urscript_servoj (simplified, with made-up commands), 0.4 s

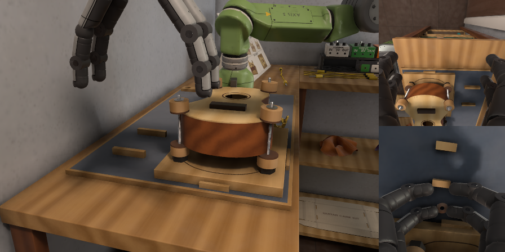R joints -25 -10 47 55 133 116 -24, 459 -61 11, 2 -14 -99, -99 -16 0, 19, tips 19 -18 131, 18 17 131, -18 14 131, -18 -13 131. L joints 26 -4 72 50 72 -162 -134, 479 397 219, 0 0 -100, 100 0 0, 126, tips 18 71 147, 18 -71 147, -18 -71 147, -18 71 147. Torso joints 774. Base. Camera 324 726 293, 28 -90 -34, -95 -30 0
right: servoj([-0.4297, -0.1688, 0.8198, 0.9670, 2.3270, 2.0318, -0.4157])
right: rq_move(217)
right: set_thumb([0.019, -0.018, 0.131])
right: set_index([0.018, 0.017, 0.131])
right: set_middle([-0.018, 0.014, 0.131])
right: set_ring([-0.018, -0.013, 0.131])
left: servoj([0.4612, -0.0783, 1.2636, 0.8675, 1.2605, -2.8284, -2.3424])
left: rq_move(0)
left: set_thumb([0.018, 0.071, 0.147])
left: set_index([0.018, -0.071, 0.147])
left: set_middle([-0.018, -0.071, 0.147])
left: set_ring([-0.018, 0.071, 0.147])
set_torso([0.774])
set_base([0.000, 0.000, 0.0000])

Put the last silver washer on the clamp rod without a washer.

right: servoj([-0.4299, -0.1923, 0.8741, 0.9813, 2.2876, 2.0981, -0.4581])
right: rq_move(236)
right: set_thumb([0.019, -0.014, 0.129])
right: set_index([0.018, 0.012, 0.128])
right: set_middle([-0.018, 0.008, 0.128])
right: set_ring([-0.018, -0.008, 0.128])
left: rq_move(1)
left: set_ring([-0.018, 0.070, 0.147])
